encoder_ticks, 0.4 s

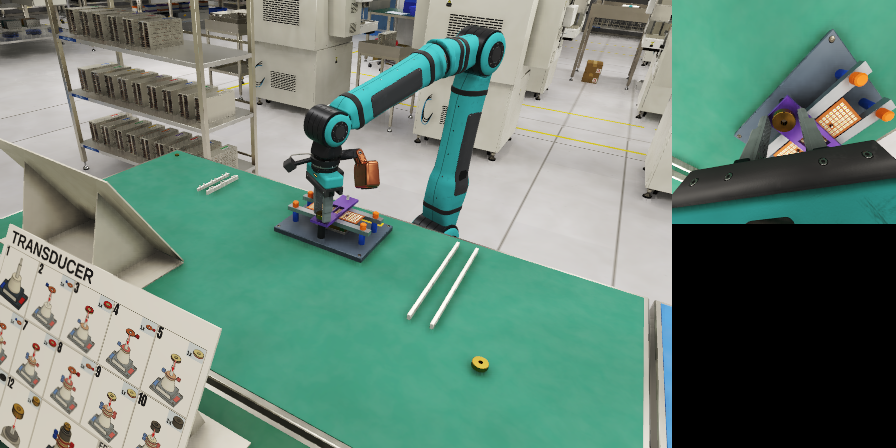R joints 40 -9 117 0 72 -166, 432 -317 886, 0 -1 -100, -81 -59 0, 39. Camera 1453 -149 1460, -86 -11 -50, -16 99 6
2507,1942,3379,2044,2867,157,39

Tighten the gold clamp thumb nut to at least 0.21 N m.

2508,1942,3379,2048,2868,551,0
